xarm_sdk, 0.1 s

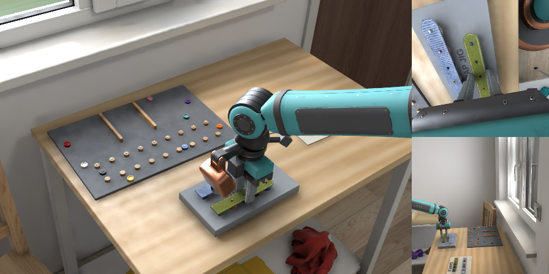R 496 38 45, 0 0 -100, -95 30 0, 28. Base. Camera 91 809 923, 43 -64 -64, -81 -59 4
arm.set_servo_cartesian([496.2, 38.1, 44.8, 179.9, 0.2, -107.3])
arm.set_gripper_position(213)
base.move(0.0, 0.0, 0.0)

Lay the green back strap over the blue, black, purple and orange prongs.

arm.set_servo_cartesian([496.1, 38.5, 44.8, 179.9, 0.1, -107.3])
arm.set_gripper_position(291)
base.move(-0.2, 0.0, 0.0)
